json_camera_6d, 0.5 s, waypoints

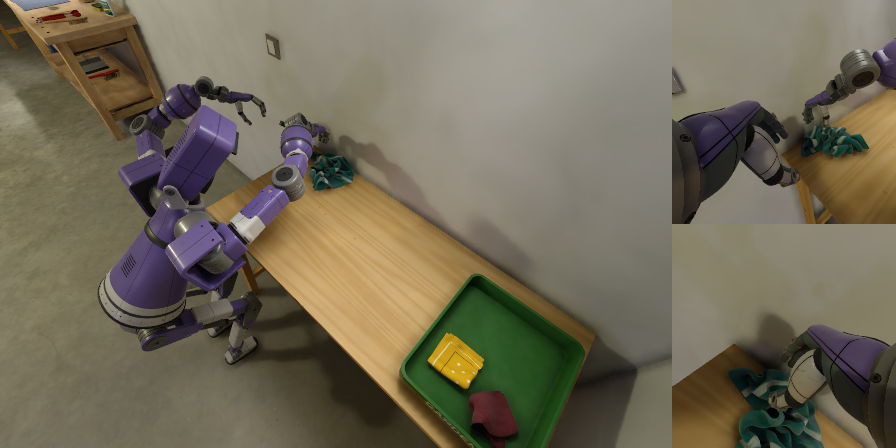R -87 -358 1348, 6 51 86, 59 -72 38, 52, tips 15 13 124, 21 80 125, 4 80 125, -13 81 122. L -340 -452 1285, 44 71 54, -85 53 -1, 52, tips 15 -13 124, 21 -80 125, 4 -81 125, -13 -80 122. Base. Camera 1778, 3 -61 -79
{"right": {"position": [-0.087, -0.358, 1.348], "rotation": [-0.808, -0.479, 0.341, 0.585, -0.716, 0.380], "gripper": 0.052, "thumb": [0.015, 0.013, 0.124], "index": [0.021, 0.080, 0.125], "middle": [0.004, 0.080, 0.125], "ring": [-0.013, 0.081, 0.122]}, "left": {"position": [-0.340, -0.452, 1.285], "rotation": [0.299, 0.452, -0.840, -0.846, 0.534, -0.013], "gripper": 0.052, "thumb": [0.015, -0.013, 0.124], "index": [0.021, -0.080, 0.125], "middle": [0.004, -0.081, 0.125], "ring": [-0.013, -0.080, 0.122]}, "base": [0.000, 0.000, 0.000]}

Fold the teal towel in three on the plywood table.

{"right": {"position": [-0.117, -0.354, 1.440], "rotation": [-0.823, -0.465, 0.325, 0.563, -0.743, 0.362], "gripper": 0.052, "thumb": [0.015, 0.013, 0.124], "index": [0.021, 0.080, 0.125], "middle": [0.004, 0.080, 0.125], "ring": [-0.013, 0.081, 0.122]}, "left": {"position": [-0.340, -0.452, 1.285], "rotation": [0.298, 0.451, -0.841, -0.845, 0.534, -0.013], "gripper": 0.052, "thumb": [0.015, -0.014, 0.124], "index": [0.021, -0.080, 0.125], "middle": [0.004, -0.081, 0.125], "ring": [-0.013, -0.081, 0.122]}, "base": [0.000, 0.000, 0.000]}
